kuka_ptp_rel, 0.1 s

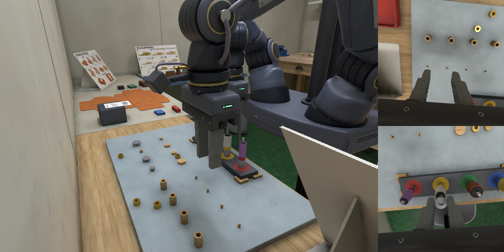R joints -23 50 23 94 -39 60 67, 405 66 938, 0 0 -100, 0 -100 0, 19. L joints -8 43 -16 72 -10 66 1, 572 253 969, -1 0 -100, 0 -100 0, 34. Torso joints 529. Base. Camera 756 577 1174, -39 -85 -37, -90 43 -3

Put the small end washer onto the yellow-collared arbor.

R: PTP_REL {A1 -0.01, A2 0.10, A3 -0.06, A4 0.02, A5 -0.06, A6 -0.12, A7 0.04}
R: GRIP(0.0)
